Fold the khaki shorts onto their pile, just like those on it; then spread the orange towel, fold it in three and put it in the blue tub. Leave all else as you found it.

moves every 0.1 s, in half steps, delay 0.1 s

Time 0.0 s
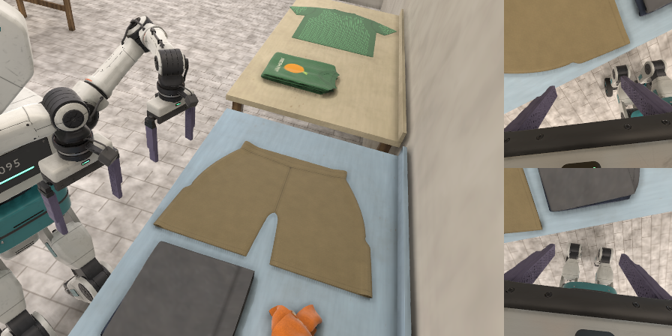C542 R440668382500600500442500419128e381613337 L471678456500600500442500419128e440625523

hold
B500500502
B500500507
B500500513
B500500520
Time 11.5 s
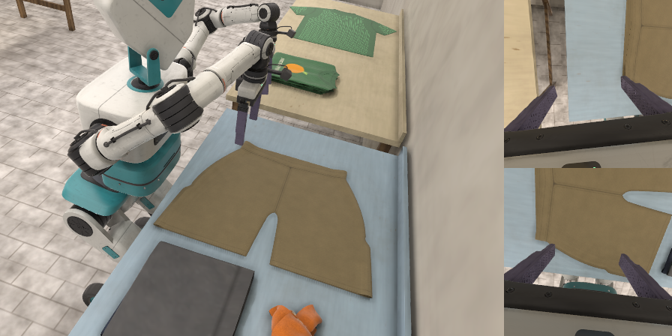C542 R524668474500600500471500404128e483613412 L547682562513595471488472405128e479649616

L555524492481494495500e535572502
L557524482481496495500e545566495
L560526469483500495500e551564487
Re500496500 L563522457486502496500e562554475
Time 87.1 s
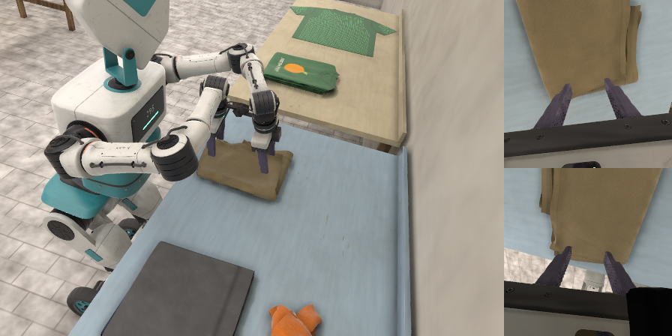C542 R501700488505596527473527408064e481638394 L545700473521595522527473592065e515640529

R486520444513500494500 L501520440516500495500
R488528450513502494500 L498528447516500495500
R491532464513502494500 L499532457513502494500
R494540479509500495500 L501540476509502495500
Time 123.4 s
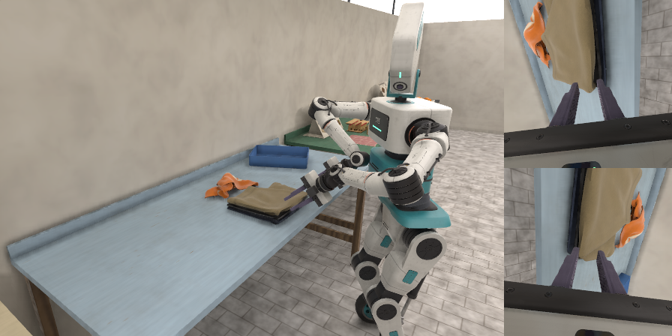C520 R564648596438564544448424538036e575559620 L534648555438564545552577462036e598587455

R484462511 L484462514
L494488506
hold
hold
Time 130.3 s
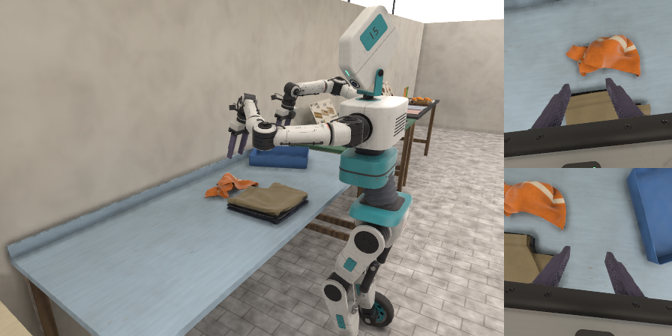C520 R533616669479597513565503576063e611552697 L478619617475595518559500581070e510575534

R482528491486532503497
R482528491485532505500
R482530491486532503500
R480530490486532503500
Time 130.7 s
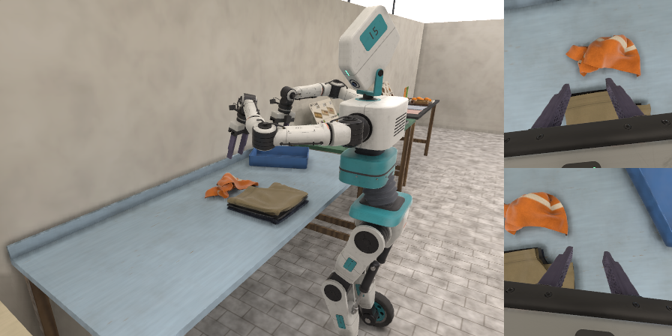C520 R529623666480598507583513554060e609556697 L478619618475595518559500581070e510575534

R480530490486532503500
R479528492486534503500
R479530492484532504500
R479530492484532504500
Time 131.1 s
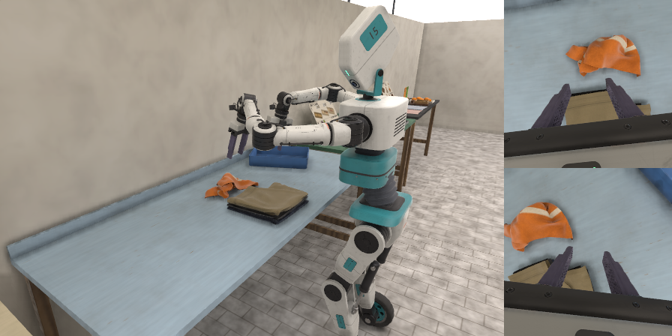C520 R524629664479598501593520530060e606561696 L478619617475595518559500581070e510575534

R479530492486532503500
R478530489486532503500
R478532489486532503500
R477530491485532502500
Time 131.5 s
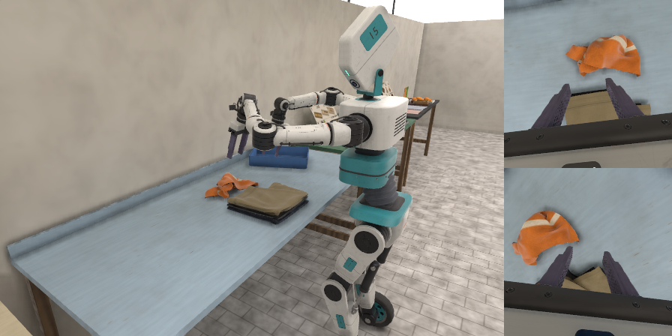C520 R520635662477597497597523507060e604566695 L478619617475595518559500581070e510575534

R477530491483532501500
R475528492483530501500
R474528493483530501500
R472526492481530500500
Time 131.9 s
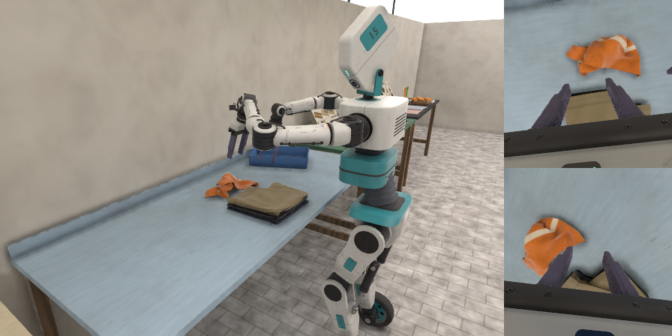C520 R515642661475596490595523481060e602572693 L478619617475595518559500581070e510575534

R471526489481530500500
R473528491481532500500
R472530492483532501500
R472534492483530501500
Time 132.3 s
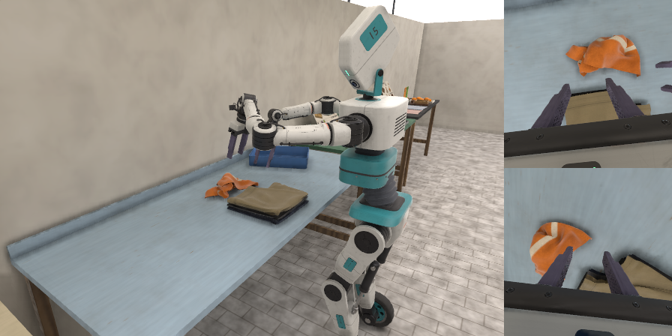C520 R509648659472594483588518455060e599577690 L478619617475595518559500581070e510575534

R475536492483530501500
R477538491483530501500
R480544490483528501500
R483548490486524501500
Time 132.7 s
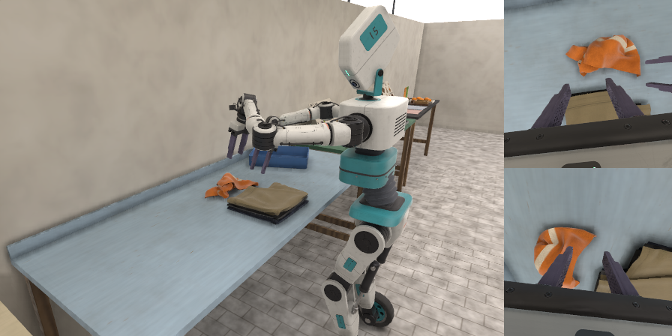C520 R503656657467592477575510435060e598585688 L478619617475595518559500581070e510575534

R487546490
R493540493499504502500
R499524497
R500508500500500500500
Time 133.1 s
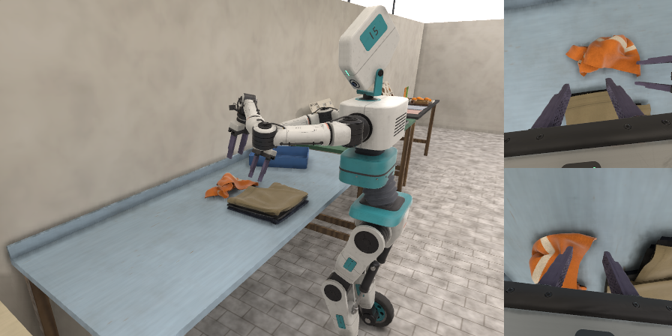C520 R501666655465590475569507428060e597590685 L478619617475595518559500581070e510575534

hold
hold
R499514497
R499528497
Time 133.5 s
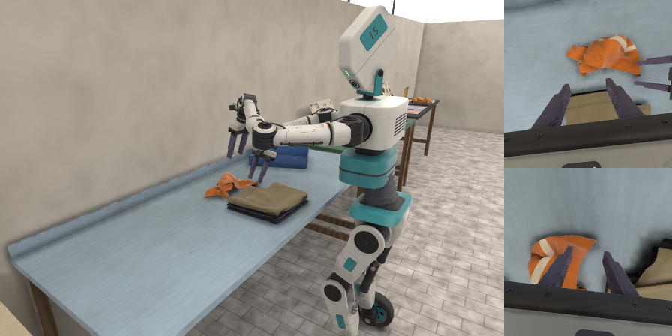C520 R501667655465590475569507428060e597590684 L478619617475595518559500581070e510575534

R498534496
R498530499
R500518500
R500506500
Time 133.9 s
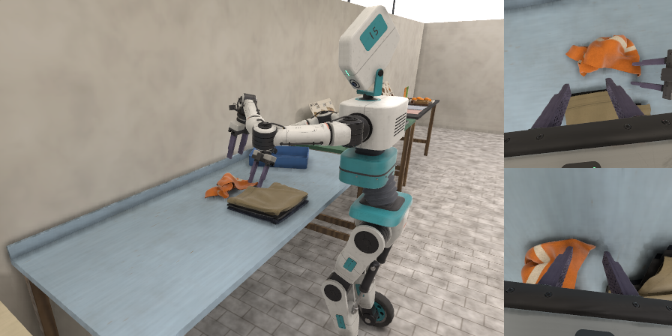C520 R500673654465590475569507428060e596593682 L478619617475595518559500581070e510575534

hold
hold
R499504502498500499491
hold
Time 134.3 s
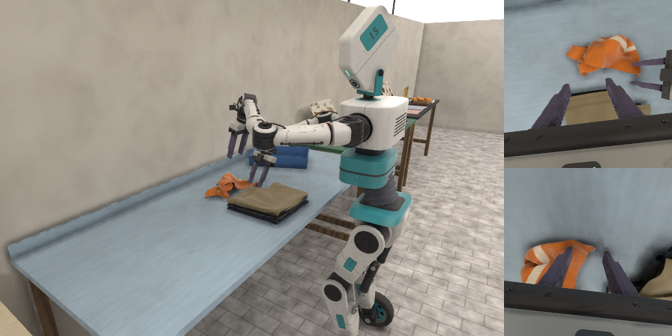C520 R500672654465590475569507428060e596594682 L478619617475595518559500581070e510575534

R498506503
R497506505
R497506505501500498491
R495506509501500498500
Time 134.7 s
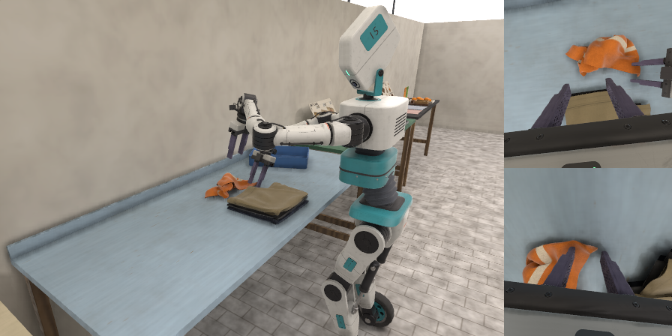C520 R499672655465590476569508428041e595594681 L478619617475595518559500581070e510575534

R496508507499500497491
R496508507
R497508505500500500491
R496508507500500500500
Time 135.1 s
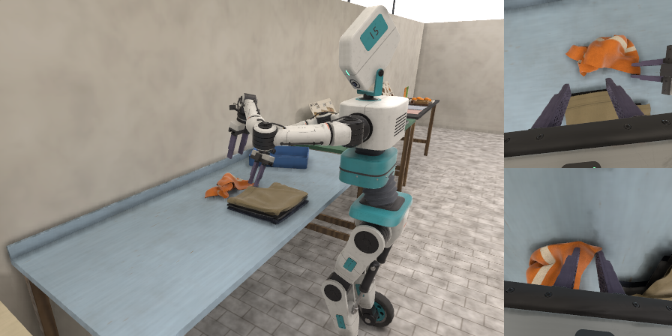C520 R498672657464590476569508428023e594594680 L478619617475595518559500581070e510575534

R500508504499500497491
hold
R503510499499500497493
hold
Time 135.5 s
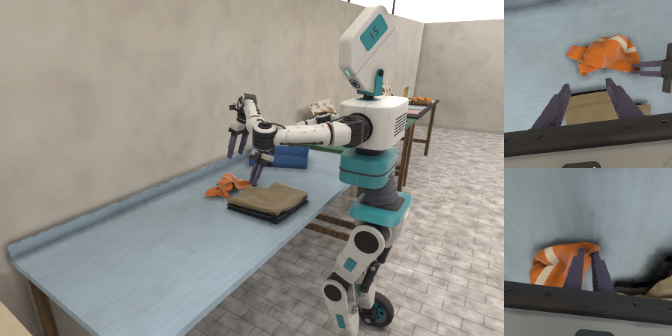C520 R497672657465590475569507428009e594594679 L478619617475595518559500581070e510575534

R504510500501500498496
hold
R504512500
hold
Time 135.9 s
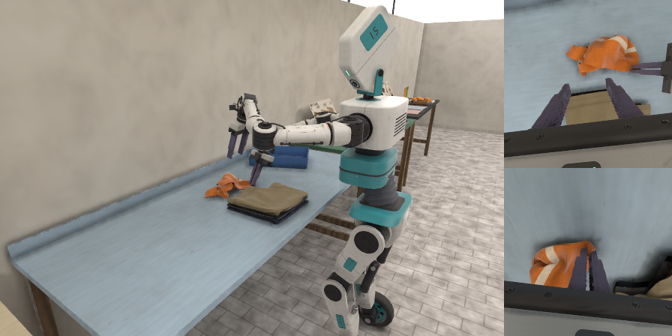C520 R497672657464590476569508428006e594594679 L478619617475595518559500581070e510575534

R504510500499500497497 L498500499
R502496501503500499500 L500496493502504501500
R497480501506498501500 L500490484502506504500
R491458504510496504500 L501482475506510506500e506494456
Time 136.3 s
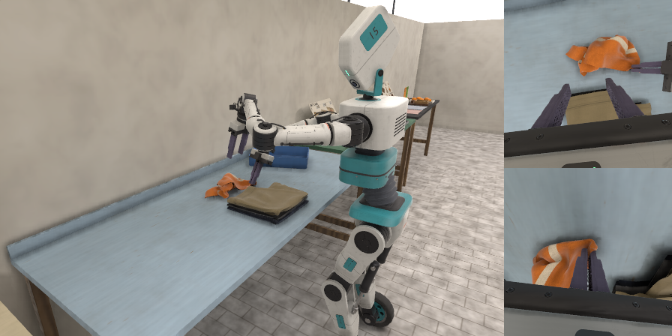C520 R497670657464590478569510429003e594592680 L478618616474594520561500579070e510575532

R486436503513496506497 L503478469508512510500e509494442
R486428501515498507500 L505476465510514511500e513498437
R486428501516498508500 L505478468508514510500e515500441
R485428502516496508500 L506476471509514508500
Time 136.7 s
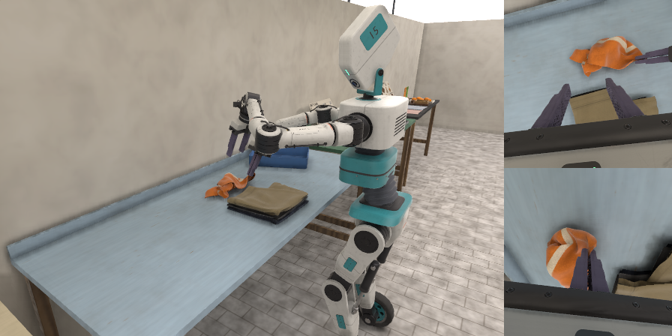C520 R494655658460590487570521432003e594582682 L479613609469591529568500573070e513574519

R485430502515496507500 L508476472509514508500
R485430502514496508500 L508476475509512508500
R486428501514496508500 L511476478511512509500
R487428502516494508500 L514478478511512509500
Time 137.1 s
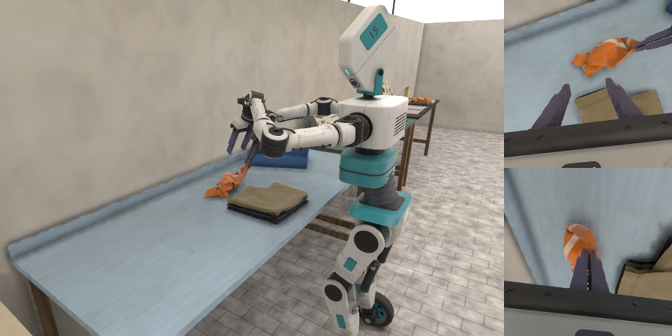C520 R490640658455589495570533437003e593573682 L481607603466586539575500566070e518574507

R485428498516494508500e497452489 L514478478512512507500
R484428500515496509500e497454489 L514476478510512506500
R484428500514496508500e500458488 L514476478510512506500
R486428501514494508500 L513476480512512507500
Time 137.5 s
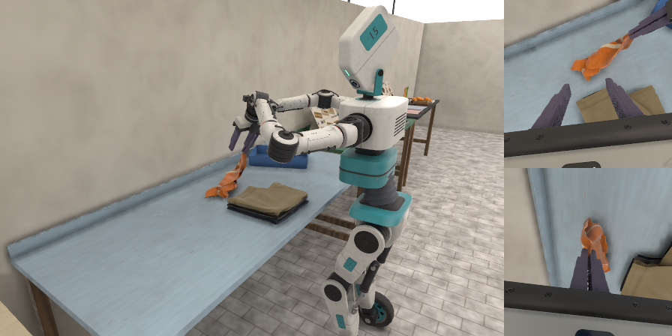C520 R487624658449586504570544444003e593563680 L484602598465580549581499559070e524574497

R486428501515494509500 L513476480512514507500
R488428500515496509500 L513476482512514507500
R488428500515496509500 L512476484512512507500
R490426501514496508500 L511476486512512507500
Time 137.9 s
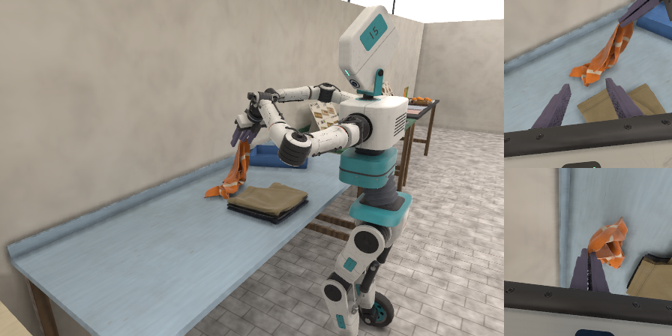C520 R485608658443582511569554452003e593555677 L487597594466573560586499550070e532573487

R493426500514496508500 L509476489510512506500
R495428501514494508500 L510478492510512506500
R496428502514492508500 L510478495510512506500
R501426503511490509500 L513478498511510505500
